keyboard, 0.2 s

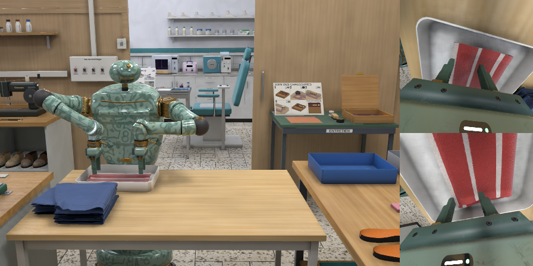R -517 633 1931, 0 100 0, -5 0 -100, 55. L -290 631 1925, -1 100 0, -4 0 -100, 55. Base. Camera 1490, 0 23 97, 100 1 0

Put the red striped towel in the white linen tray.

R> r36 s1 L> r36 w1
